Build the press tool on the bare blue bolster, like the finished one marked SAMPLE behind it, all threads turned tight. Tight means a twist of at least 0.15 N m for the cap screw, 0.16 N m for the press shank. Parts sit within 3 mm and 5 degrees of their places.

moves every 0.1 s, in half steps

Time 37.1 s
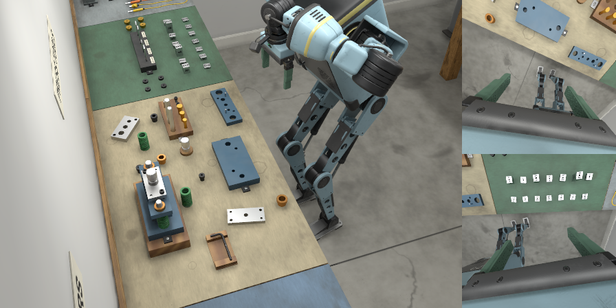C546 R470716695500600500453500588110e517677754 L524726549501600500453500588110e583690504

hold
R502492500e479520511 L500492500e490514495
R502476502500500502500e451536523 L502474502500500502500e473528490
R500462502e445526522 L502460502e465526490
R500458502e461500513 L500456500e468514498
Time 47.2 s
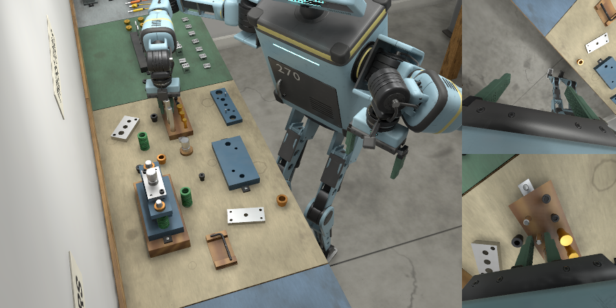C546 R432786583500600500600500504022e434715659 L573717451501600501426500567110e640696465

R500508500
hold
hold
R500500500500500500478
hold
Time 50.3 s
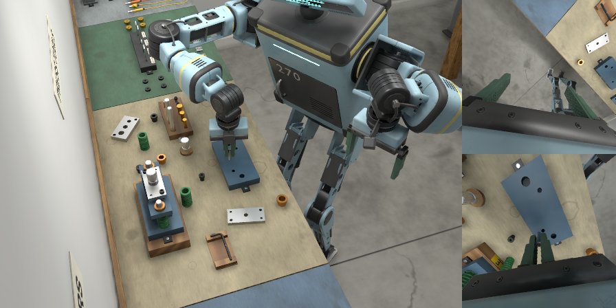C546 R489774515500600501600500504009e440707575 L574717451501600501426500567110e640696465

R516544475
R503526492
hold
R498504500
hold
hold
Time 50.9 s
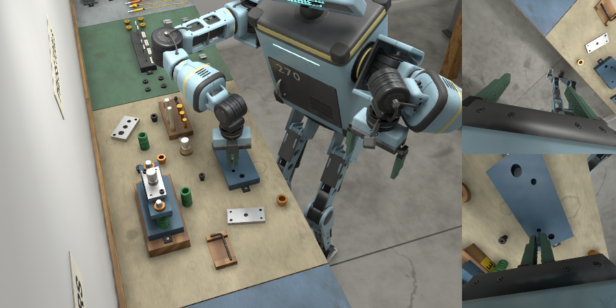C546 R490779513500600500600500504009e442711572 L573717451501600501426500567110e640696465

hold
R500500502
hold
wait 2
R500510500
R502518502
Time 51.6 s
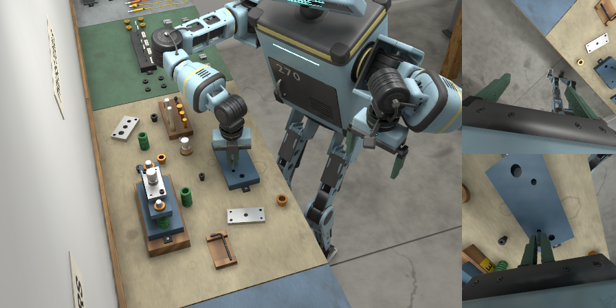C546 R490781513500600500600500504009e442711572 L574717451501600501426500567110e640696465

R502522502
R500520500
R500516500
R500512500500500502500
hold
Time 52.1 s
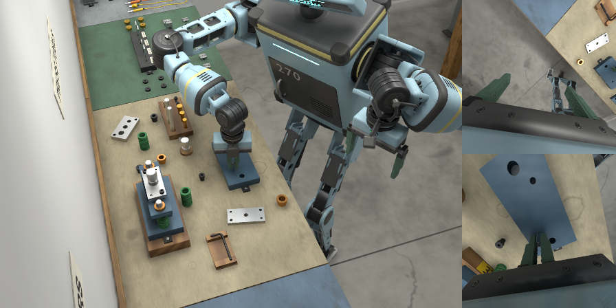C546 R490784513499600500600501504009e442713571 L574717451501600501426500567110e640696465

R500512500
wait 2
R500504500
R500500500
hold
R500500500500500498510
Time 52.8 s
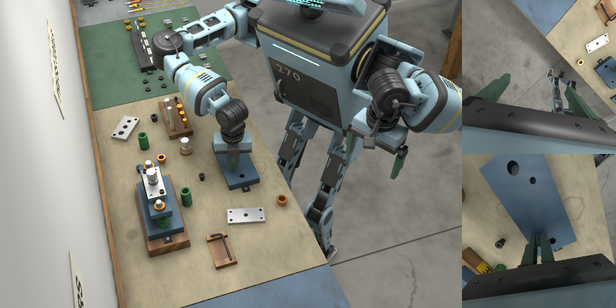C546 R490784513499600500600501504009e442713571 L573717451501600501426500567110e640696465

hold
hold
hold
R500498500
R500488502
R500474502
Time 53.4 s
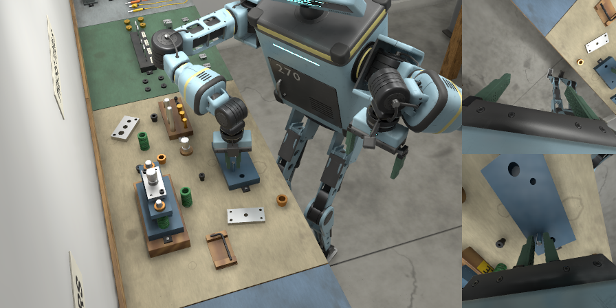C546 R490782513500600500600500504019e442713572 L573717451501600501426500567110e640696465

R500468500
R500470500
R500484500
R500496500
R500500500
R500500500500500500481
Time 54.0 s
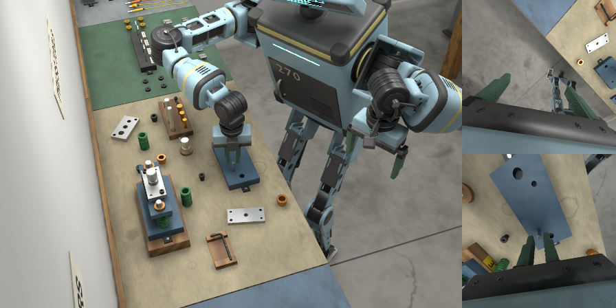C546 R490777513500600500600500504019e442710572 L573717451501600501426500567110e640696465

hold
hold
hold
R500506500
R500514500
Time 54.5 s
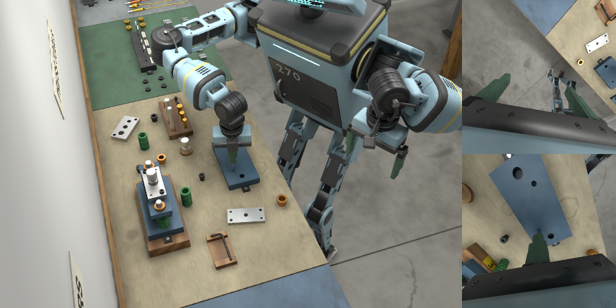C546 R490778513500600500600500504000e442710572 L573717451501600501426500567110e640696465

R500522500
R500530500e502508496
R500540502
R500544502
R498542502
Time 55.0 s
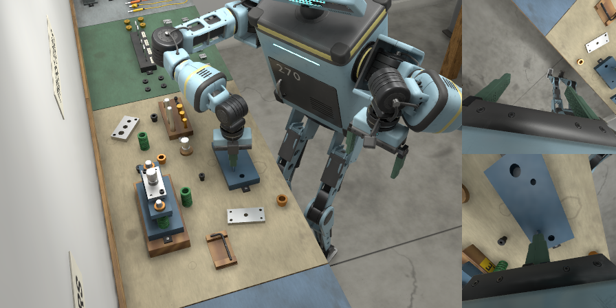C546 R490781513499600499600501504000e442711572 L574717451501600501426500567110e640696465

hold
hold
hold
R500508502
R498484504502500500522
R485452523
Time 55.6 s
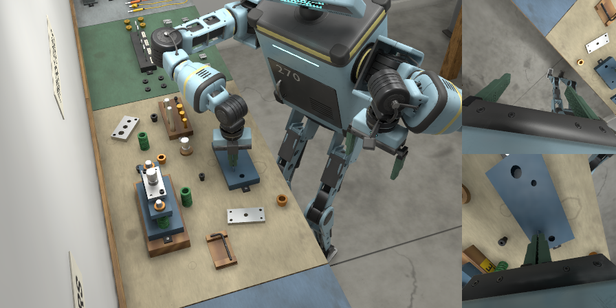C546 R490779514499600501600501504009e442711572 L573717451501600501426500567110e640696465

R467426544
R450428569
R438442586
R430454593e457476613
R428462599e462480627
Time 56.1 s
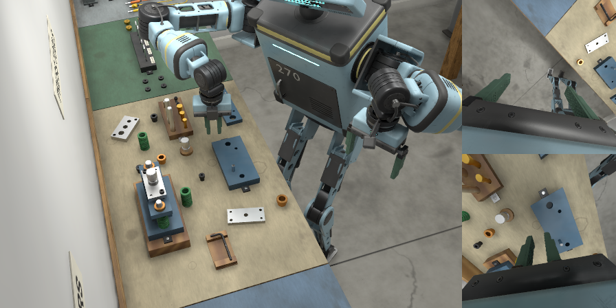C546 R474762534499600500600501504022e431702594 L573717451501600501426500567110e640696465

R428468601e472492628
R426476601e482502629
R424482601e493508633 L500500500
R424488601e503514636
R425494603e515520633
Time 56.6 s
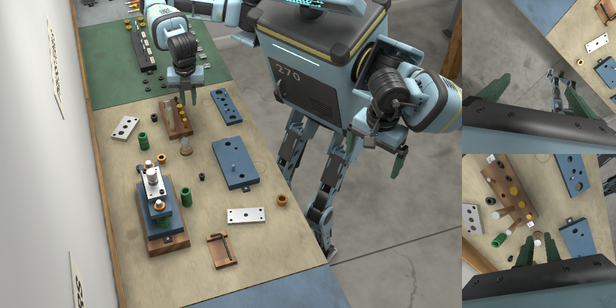C546 R453757562499600500600501504022e427703631 L574716451501600501426500567110e640696465

R425500603e526522627
R426512599
R428524597
R432548593
R439564580500500500500
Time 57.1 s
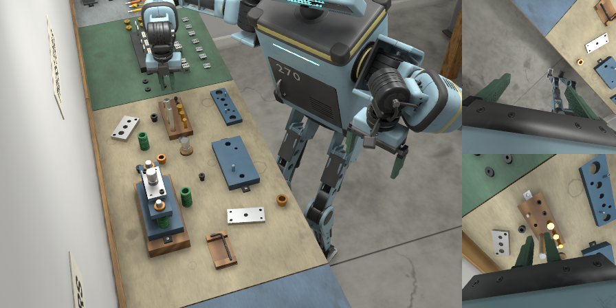C546 R434764588499600500600501504022e436711662 L574716451501600501426500567110e640696465

R458572555
R476570530
R491550511
R498526502
R500510500
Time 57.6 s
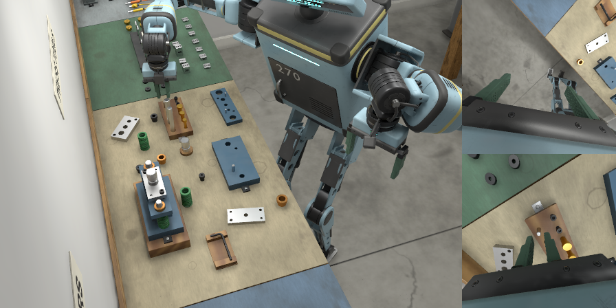C546 R429777594499600500600501504022e441715670 L574716451501600501426500567110e640696465

hold
hold
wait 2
R500516498
R498532498502500498500
R498542498
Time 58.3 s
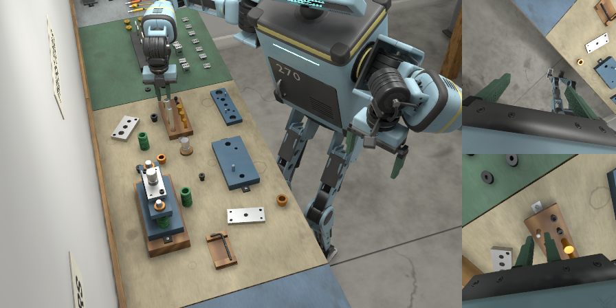C546 R429780593500600501600500504022e440715669 L574716451501600501426500567110e640696465

R500542498
R502532500
R500518500
R500508500
hold
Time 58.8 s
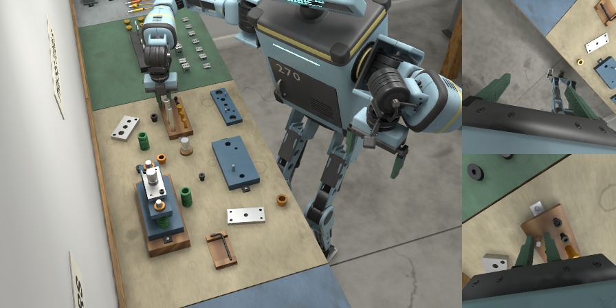C546 R429788593500600501600500504022e439716667 L574716451501600501426500567110e640696465

hold
R500500500500500500478
hold
hold
hold
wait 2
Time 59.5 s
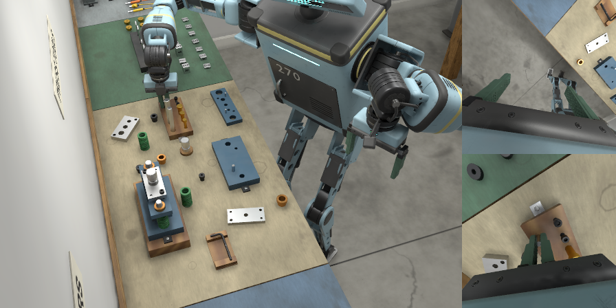C546 R429788593500600501600500504009e439716667 L574716451501600501426500567110e640696465

R500472500
R502442498
R511416489
R526402476
R547410455e473472462
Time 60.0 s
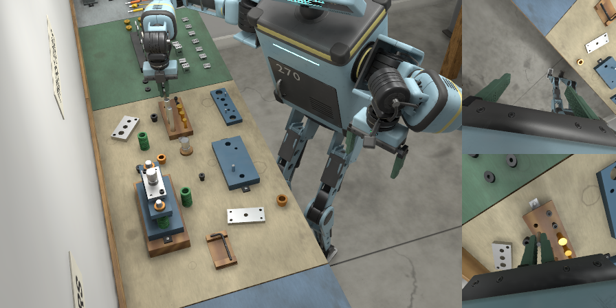C546 R431771591500600500600500504009e439714667 L574716451501600501426500567110e640696465

R566430436e464466438
R579452423e458468417
R585472418e459470400
R589488416e463470392
R591500416
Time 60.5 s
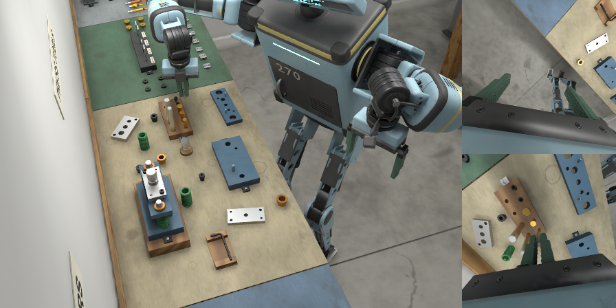C546 R453759571500600501600500504009e429705644 L573716451501600500426500567110e640695465

R591510418
R591514418498500500500
R589524420e501490366
R589534422e511496367
R585544426e522512370
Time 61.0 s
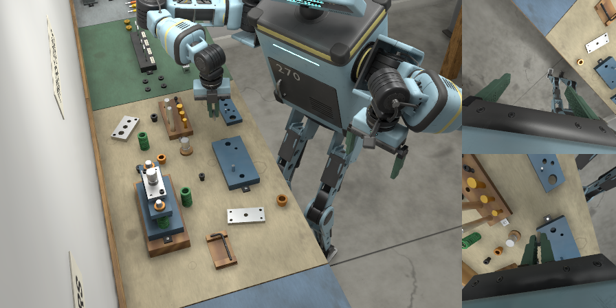C546 R478764549500600501600500504009e428702607 L574717451501600501426500567110e640696465

R580554433e528522382
R559558450
R536556468
R517542485
R504524496
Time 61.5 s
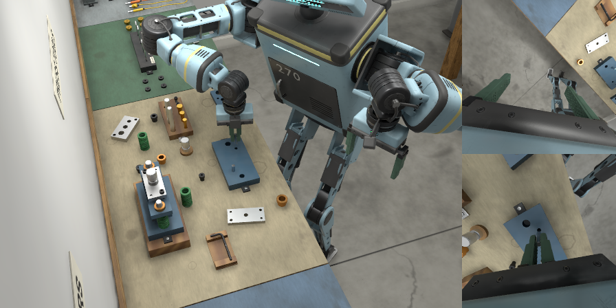C546 R492778538500600501600500504009e434709586 L574717451501600501426500567110e640696465

hold
hold
hold
R500500500
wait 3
R500510500
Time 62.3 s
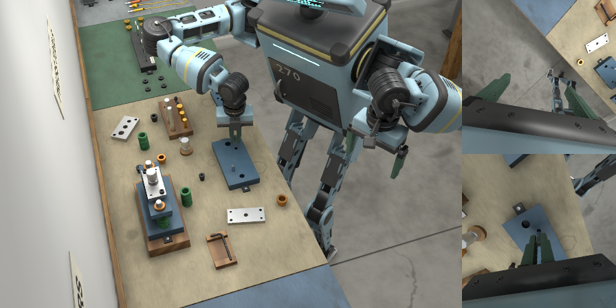C546 R492780538500600500600500504009e434710586 L574716451501600501426500567110e640696465

R500520502
R500524502498500502500
R500520500
R500516500
R500516502
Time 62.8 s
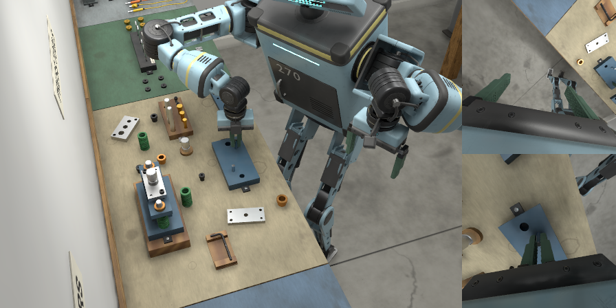C546 R492784538499600499600501504009e434713585 L574716451501600501426500567110e640696465

hold
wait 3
R500506502
R500502502
R500500502
R500500502502500498510
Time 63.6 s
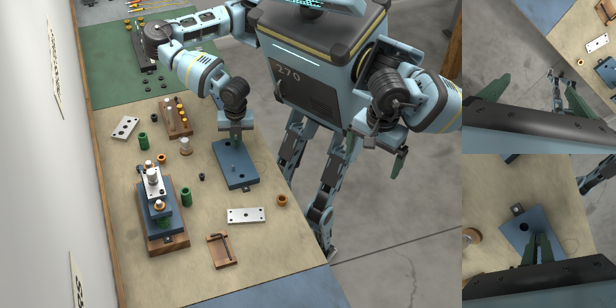C546 R492784538499600499600501504009e434713585 L574717451501600501426500567110e640696465

hold
R500500500500500500500
hold
R500498500
R500486500
R500472500
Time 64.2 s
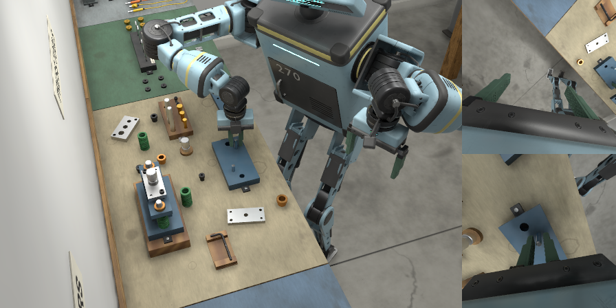C546 R492783538500600499600500504019e434712586 L574716451501600501426500567110e640696465

R500466500
R500468500502500500500
R500482500
R500494500e500490500
hold
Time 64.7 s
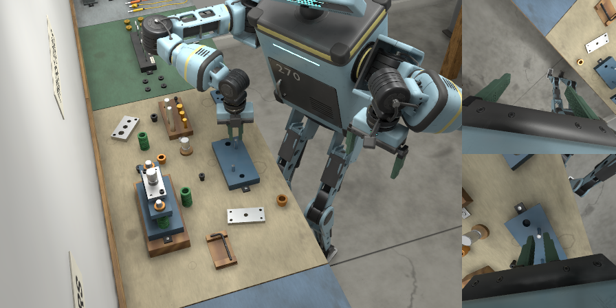C546 R492776538500600500600500504019e434708586 L574717451501600501426500567110e640696465

R500500500500500500481
hold
hold
hold
R500506500
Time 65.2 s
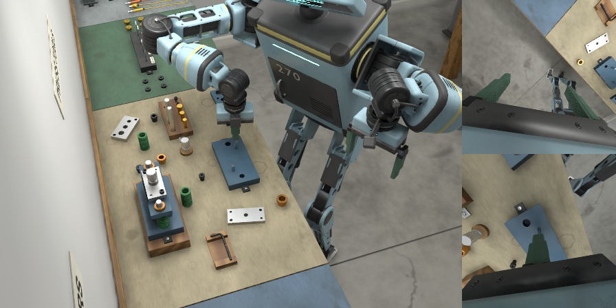C546 R492776538500600500600500504000e434708586 L574716451501600501426500567110e640696465

R500516500
R500524500
R500528500
R500538502
R500540502
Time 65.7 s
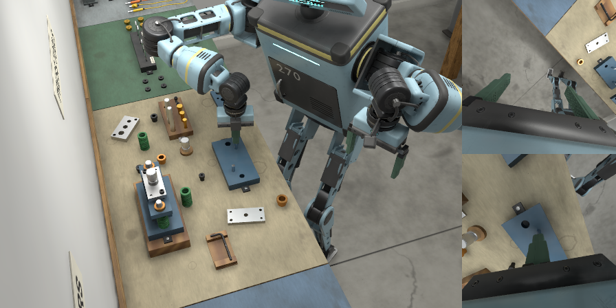C546 R493780538499600500600501504000e434710586 L574717451501600501426500567110e640696465

R500536502
hold
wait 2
R500532502
hold
hold
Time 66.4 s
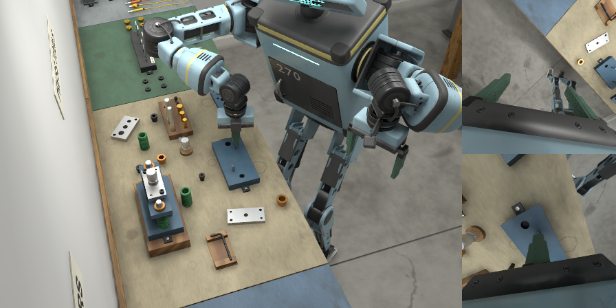C546 R493781538499600499600501504000e434711585 L574717451501600501426500567110e640696465

R500508502
R496486504502500498540
R477456512500502498540
R453434517498504500540e482456557
R426438529500508500540e477462580
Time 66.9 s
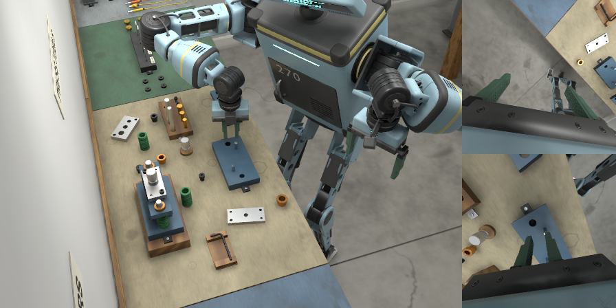C546 R487773540500600500600500503032e431706592 L574716451501600501426500567110e640696465

R406448532500510500540e476476596
R396456537502512500500e479486604
R394460537500512500500e487486603
R392470539500512500500
R390474539500512500500
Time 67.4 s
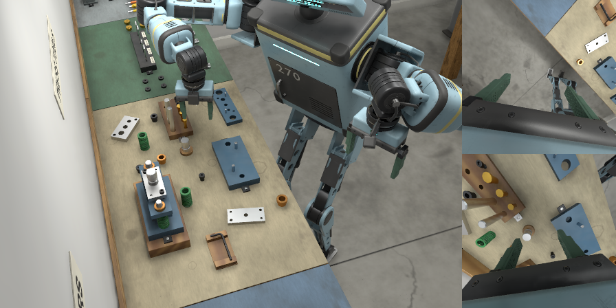C546 R459761549500600500600500492072e426702619 L574716451501600501426500567110e640696465

R390480537500512500500
R388486537502512500500
R388492539502512502500
R388500539500512502500e507506548
R388510539500510500500e506506538
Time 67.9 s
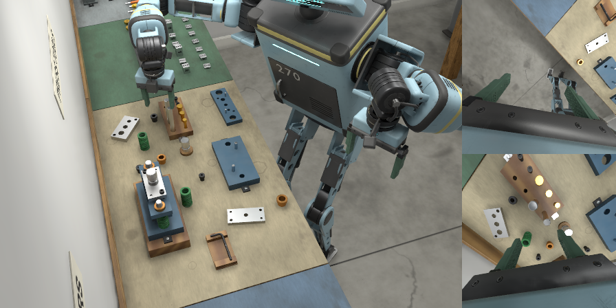C546 R429758559500600500598500481072e427705636 L574716451501600501426500567110e640696465

R390518537500510500500e506508530
R394534537500512502500
R400548533500512502500
R418574527500508500500
R435588520500506502500
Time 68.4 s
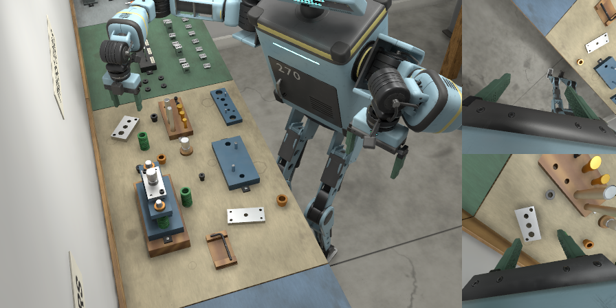C546 R401769568500600500596500471072e428709641 L574717451501600501426500567110e640695465

R461586513
R482572503
R496548498
R502526498
hold
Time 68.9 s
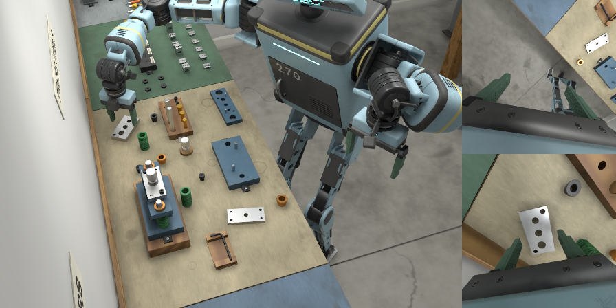C546 R396785570499600501595501470072e427715639 L574716451501600501426500567110e640695465

hold
R500500500
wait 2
R500514500500500498500
R498526498
R498534498
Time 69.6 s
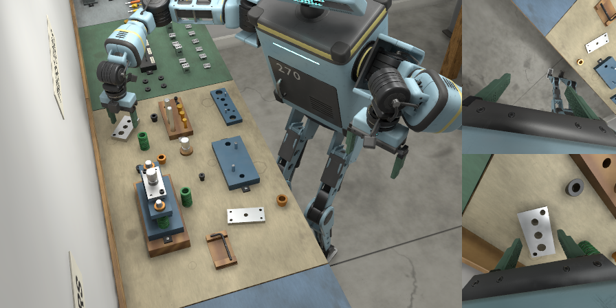C546 R396788570500600500595500470072e427716638 L574716451501600501426500567110e640695465

R498534500
R500526500
R500516500
hold
hold
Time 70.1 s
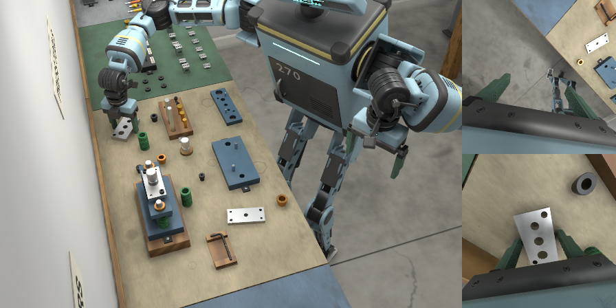C546 R395794570500600500595500470072e427718637 L574716451501600501426500567110e640695465

R500500500500500500460
R500500500500500500460
R500500500500500500460
R500500500500500500490
R500500500500500500490
R500500500500500500490
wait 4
